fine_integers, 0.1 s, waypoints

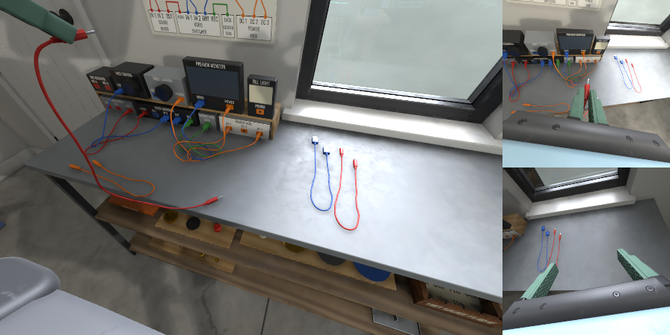R 505 -343 264, 69 11 -71, 15 -99 -1, 110. L 438 329 372, 68 -20 -70, -30 -95 -1, 10. Base. Head 17 46. Camera 231 24 429, 67 21 -72, 29 -96 0
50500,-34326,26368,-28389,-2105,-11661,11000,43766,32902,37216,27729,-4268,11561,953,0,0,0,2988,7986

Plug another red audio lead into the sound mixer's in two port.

50554,-34345,26390,-28389,-2104,-11661,11000,43763,32904,37225,27729,-4268,11561,0,937,1841,0,2942,7986
